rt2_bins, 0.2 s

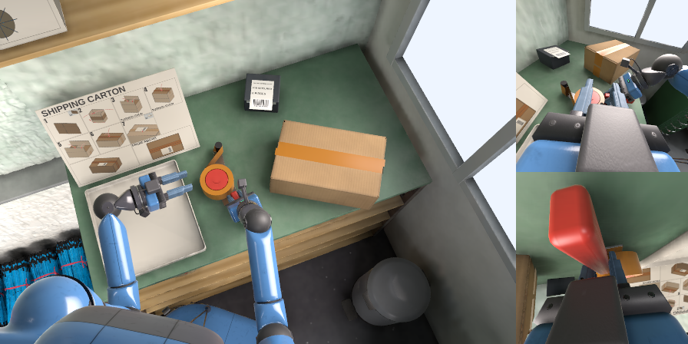R 551 77 28, 44 48 -76, -72 69 2, 26. L 503 205 192, 66 -73 -18, -74 -67 0, 34. Base. Camera 134 -137 1416, 35 12 -93, 31 -95 0

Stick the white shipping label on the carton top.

0 128 128 127 126 129 128 119 128 128 128 128 128 128 163 128 128 128
